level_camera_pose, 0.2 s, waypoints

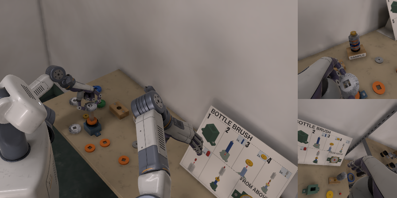R 119 902 822, 0 100 0, 99 0 12, 96, tips 15 -12 123, 21 106 124, 4 106 125, -13 107 122, -28 104 102. L -226 1171 1299, 24 91 -35, -83 0 -56, 33, tips 15 -14 111, 15 -79 111, 6 -45 62, -10 -42 56, -22 -41 51. Base. Camera 2116, 2 65 76, 100 -3 0
R530726455500600500599500512096t500500500i500500500m500500500r500500500l500500500 L444793575524591465417500444033t500500500i500500500m500500500r500500500l500500500 B500500500

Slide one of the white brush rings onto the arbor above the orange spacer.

L444796575524591466417500444018t500493499i501506499
